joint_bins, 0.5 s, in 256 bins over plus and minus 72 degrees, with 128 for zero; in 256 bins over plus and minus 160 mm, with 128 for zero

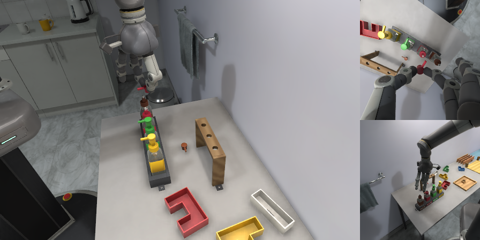R joints -37 20 29 107 -29 64 -116, 304 440 247, 1 1 -100, -98 19 0, 13, tips 0 -19 175, 30 95 176, 0 18 177, -30 94 176. Torso joints 703. Base. Camera 770 63 578, -53 57 -63, 77 63 -7

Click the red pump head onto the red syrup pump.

129 126 129 134 130 123 128 0 128 128 128 128 128 128 128 128 128 128 128 128 128 128 128 128
